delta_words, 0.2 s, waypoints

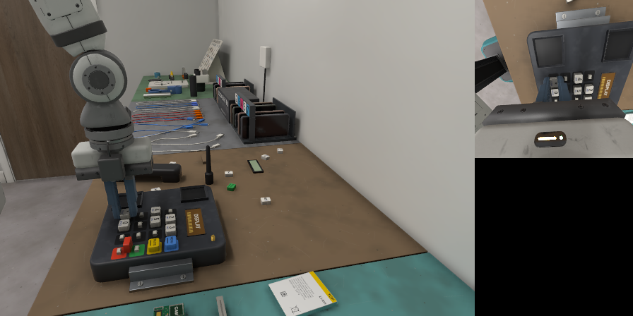R -194 286 435, 1 100 0, 98 -1 21, 15. Base. Camera 339, 0 40 92, 100 0 0

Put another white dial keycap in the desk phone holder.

R down 2 open 15 B500500500
